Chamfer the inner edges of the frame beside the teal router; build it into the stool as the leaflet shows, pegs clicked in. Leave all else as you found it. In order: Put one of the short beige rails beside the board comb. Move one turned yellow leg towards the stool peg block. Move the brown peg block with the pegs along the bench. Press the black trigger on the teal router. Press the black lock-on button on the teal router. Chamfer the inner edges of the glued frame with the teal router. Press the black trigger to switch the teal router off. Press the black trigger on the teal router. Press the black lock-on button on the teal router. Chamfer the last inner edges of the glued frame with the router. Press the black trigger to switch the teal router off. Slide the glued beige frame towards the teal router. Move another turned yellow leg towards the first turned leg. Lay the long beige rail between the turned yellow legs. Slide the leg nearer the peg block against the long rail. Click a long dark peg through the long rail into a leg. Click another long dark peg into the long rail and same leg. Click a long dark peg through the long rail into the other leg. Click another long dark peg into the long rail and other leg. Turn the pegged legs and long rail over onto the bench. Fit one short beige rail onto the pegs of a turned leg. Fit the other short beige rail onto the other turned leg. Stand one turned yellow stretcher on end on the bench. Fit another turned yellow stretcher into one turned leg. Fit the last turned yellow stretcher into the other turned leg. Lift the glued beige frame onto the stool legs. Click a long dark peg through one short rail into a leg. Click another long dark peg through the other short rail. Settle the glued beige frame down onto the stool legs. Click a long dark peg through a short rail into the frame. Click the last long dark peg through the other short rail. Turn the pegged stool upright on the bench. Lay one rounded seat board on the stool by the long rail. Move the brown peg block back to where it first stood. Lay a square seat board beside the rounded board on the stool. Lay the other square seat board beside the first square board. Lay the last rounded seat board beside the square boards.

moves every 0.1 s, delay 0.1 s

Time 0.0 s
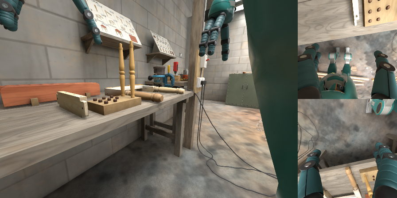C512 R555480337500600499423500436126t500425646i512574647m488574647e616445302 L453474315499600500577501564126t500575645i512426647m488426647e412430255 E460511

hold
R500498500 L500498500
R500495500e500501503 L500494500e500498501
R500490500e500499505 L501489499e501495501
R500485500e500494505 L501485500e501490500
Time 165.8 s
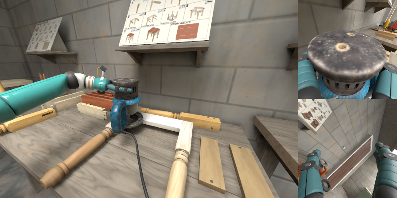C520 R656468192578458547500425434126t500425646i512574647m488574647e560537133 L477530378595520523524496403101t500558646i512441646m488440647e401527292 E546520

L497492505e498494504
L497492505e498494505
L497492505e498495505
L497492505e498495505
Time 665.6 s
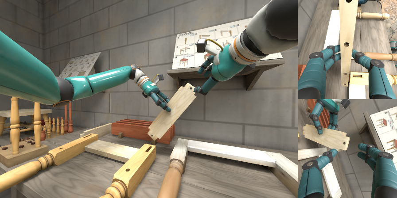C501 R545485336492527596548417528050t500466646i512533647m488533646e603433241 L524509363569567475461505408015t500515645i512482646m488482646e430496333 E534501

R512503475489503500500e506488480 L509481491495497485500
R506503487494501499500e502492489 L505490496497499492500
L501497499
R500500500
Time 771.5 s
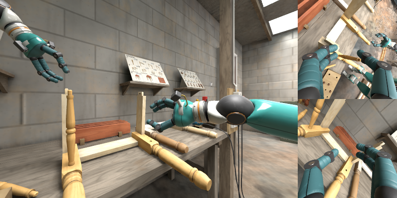C500 R506512349420512559533426559042t500470646i512529646m488529647e617518278 L418475353556576533582458461046t500532646i512469646m488469647e390469270 E485500

hold
L494512499500504504500
L487526496500509508500
L481537494501514511500
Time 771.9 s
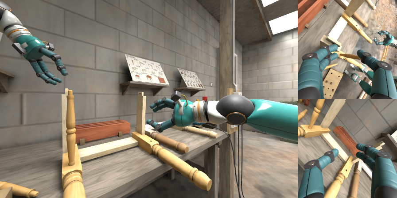C500 R506512349420512559533426559042t500470646i512529646m488529647e617519278 L415479352554579531582461457046t500532646i512469646m488469647e390470270 E485500

L477543493501517513500
L475546491500519514500
L476547489501521514500
L476547488501522514500
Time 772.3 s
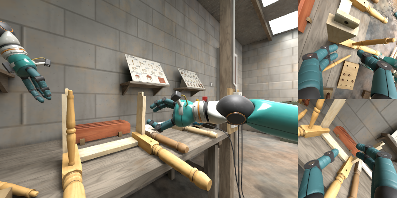C500 R506512349420512559533426559042t500470646i512529646m488529647e617519278 L405498349544588518573477436046t500532646i512469646m488469647e389474269 E485500

L476546487501522514500
L477545487501523513500
L478545487500524513500
L480542488500524512500
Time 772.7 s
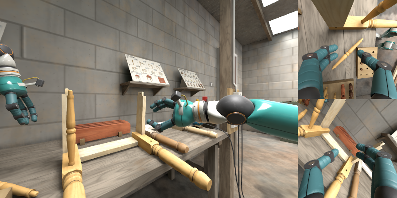C500 R506512349420512559533426559042t500470646i512529646m488529647e617519278 L394519342529595507550491414046t500532646i512469646m488469647e387481267 E485500

L482541488501525511500e494511491
L483539488501526511500
L485538488501526511500
L488537489501525509500
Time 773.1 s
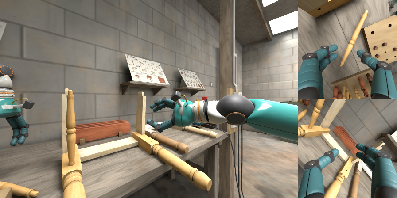C500 R506512349420512559533426559042t500470646i512529646m488529647e617519278 L386537337513599499514497401046t500532646i512469646m488469647e385486264 E485500

L490533491501524508500
L493517496502518507500
L497503500502510505500
L499498501502504502500
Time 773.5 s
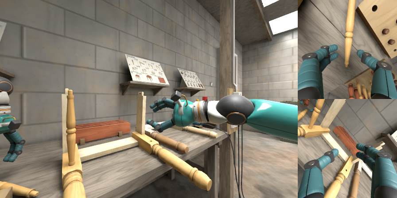C500 R506512349420512559533426559042t500470646i512529646m488529647e617519278 L382548334501600499483499401046t500532646i512469646m488469647e383491260 E485500

hold
L500500500500500500500
hold
E502500
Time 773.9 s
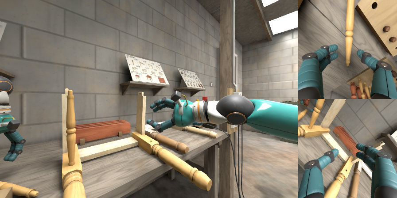C500 R506512349420512559533426559042t500470646i512529646m488529647e617519278 L382548334500600500481500402046t500532646i512469646m488469647e383491260 E485500

E517501
E546502
E580504
E609506
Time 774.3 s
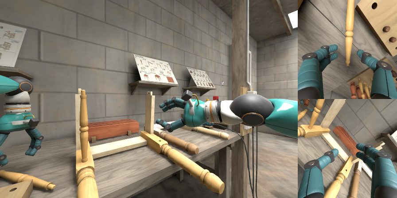C501 R520512347427512567539426555042t500470646i512529646m488529647e622518265 L395548347500600500470500405046t500532646i512469646m488469647e387491273 E492500

E626508
E626508
E610507
E580505
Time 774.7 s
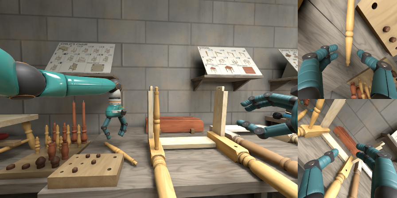C502 R579511321471512595562426528042t500470646i512529646m488529647e625518199 L470547384500600500426500433046t500532646i512469646m488469647e426490324 E522502

E545502
hold
hold
hold
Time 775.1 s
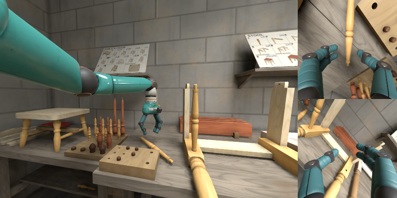C503 R597511303492512599566426514042t500470646i512529646m488529647e617517173 L504546387500600500413500450046t500532646i512469646m488469647e449490337 E534503

hold
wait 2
L498507500
L496515501500499500500
L496520501
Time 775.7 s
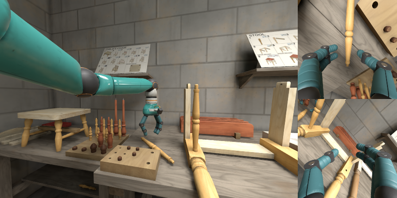C503 R597511302492512599566426514042t500470646i512529646m488529647e617517173 L504549387500600500413500450046t500532646i512469646m488469647e449490338 E534503

L497521500500499500500
L498519499
L500515500
L500514500
